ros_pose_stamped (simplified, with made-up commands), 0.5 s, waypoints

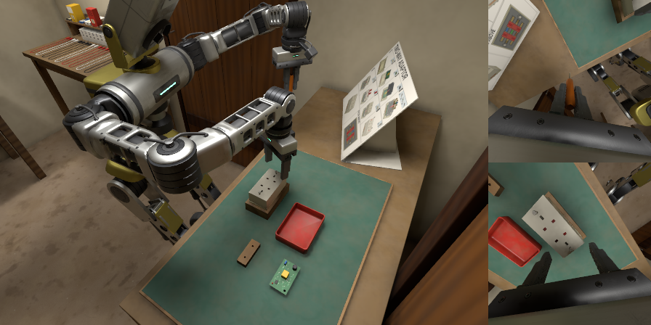R 443 -9 117, 0 0 -100, -79 62 0, 72. L 399 240 236, 0 1 -100, -79 -62 0, 15. Base. Camera 618 -555 668, -33 65 -68, 91 41 -5
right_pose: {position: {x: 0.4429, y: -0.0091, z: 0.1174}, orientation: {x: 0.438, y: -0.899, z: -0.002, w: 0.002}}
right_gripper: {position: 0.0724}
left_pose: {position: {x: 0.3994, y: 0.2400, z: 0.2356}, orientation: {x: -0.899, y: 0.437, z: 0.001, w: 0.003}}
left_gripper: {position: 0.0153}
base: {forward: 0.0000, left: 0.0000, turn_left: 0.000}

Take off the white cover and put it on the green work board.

right_pose: {position: {x: 0.4400, y: -0.0234, z: 0.1188}, orientation: {x: 0.015, y: -1.000, z: -0.002, w: 0.001}}
left_pose: {position: {x: 0.3997, y: 0.2389, z: 0.2356}, orientation: {x: -0.902, y: 0.433, z: 0.001, w: 0.002}}
left_gripper: {position: 0.0000}
base: {forward: -0.0006, left: 0.0000, turn_left: 0.000}
